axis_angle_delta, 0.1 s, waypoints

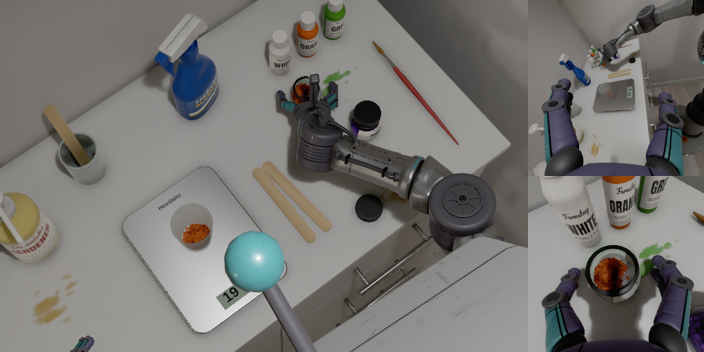R 545 -298 28, 67 -41 -62, -52 -85 0, 72, tips 0 -42 96, 8 41 97, -8 41 97. L 292 170 318, 23 -89 -39, -90 -4 -43, 83, tips 0 50 96, 8 -49 97, -8 -49 97. Camera 99 83 1211, 30 -19 -94, -60 -80 -2

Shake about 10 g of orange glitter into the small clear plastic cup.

right position: -1.6 1.0 1.7; gripper: 7.2; thumb: 0.0 0.1 0.0; index: 0.0 0.1 0.0; middle: 0.0 -0.1 0.0
left position: 0.0 0.0 0.1
